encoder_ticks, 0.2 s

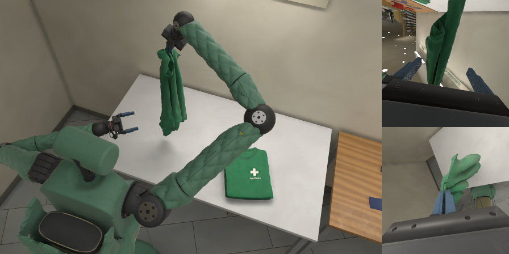R joints -51 143 84 95 126 -78 71, 733 -52 1638, 16 42 -89, -15 -89 -44, 4. L joints 17 59 -42 129 13 0 -140, 634 143 1123, 59 -80 4, 80 59 0, 110. Torso joints 848. Base. Camera -357 -524 2609, 57 18 -80, 34 -94 2
1472,3672,3005,3129,3487,1157,2858,4,2237,2721,1571,3514,2196,2045,458,110,848,0,0,2048

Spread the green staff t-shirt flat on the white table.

1469,3665,3014,3142,3461,1170,2785,1,2234,2726,1585,3526,2197,2042,466,110,848,0,0,2048
